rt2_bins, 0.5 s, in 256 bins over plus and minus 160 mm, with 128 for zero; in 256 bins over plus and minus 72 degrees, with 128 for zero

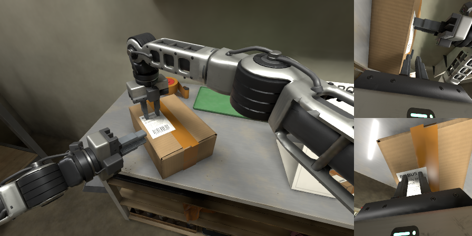R 535 70 937, 0 0 -100, 48 -88 0, 28. L 412 85 955, 68 -71 -17, 11 -14 98, 13. Base. Head -2 41. Camera 123 -3 1274, 75 -2 -66, -3 -100 0

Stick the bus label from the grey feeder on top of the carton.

0 128 128 133 128 128 128 190 127 129 129 128 128 128 225 128 128 128 128 128
